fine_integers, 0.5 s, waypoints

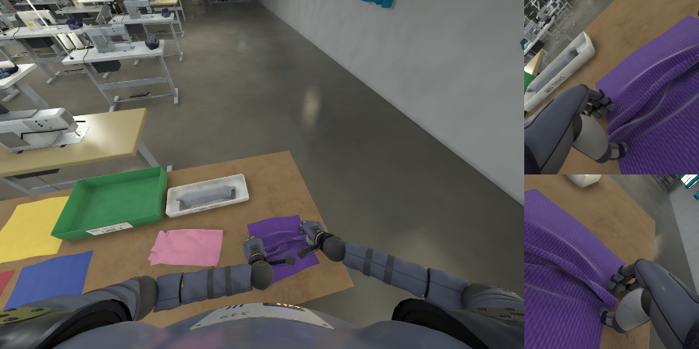R 378 -188 15, 1 1 -100, 97 25 2, 35, tips 16 24 123, 21 73 125, 4 76 124, -13 72 122, -27 74 109. L 314 16 15, 2 0 -100, -97 -25 -2, 56, tips 15 -10 124, 21 -81 126, 4 -81 125, -12 -82 122, -28 -84 109. Base. Head 0 52. Camera 124 0 785, 62 0 -79, 0 -100 0
37762,-18784,1474,19164,24814,249,3501,1550,2425,12321,2060,7290,12475,430,7563,12442,-1262,7177,12192,-2706,7424,10912,31424,1563,1538,-24749,19147,-180,5623,1510,-1021,12428,2102,-8139,12552,404,-8149,12529,-1225,-8184,12185,-2757,-8387,10877,0,0,0,-17,9088

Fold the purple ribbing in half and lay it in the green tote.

37778,-18842,1192,19157,24791,279,5037,1503,1327,12452,2060,7913,12574,430,7947,12557,-1263,7934,12156,-2744,8131,10915,31444,1586,1376,-24730,19130,-183,3166,1548,-2757,12245,2099,-7311,12454,407,-7661,12443,-1222,-7429,12189,-2748,-7605,10881,-1,0,0,-26,9088
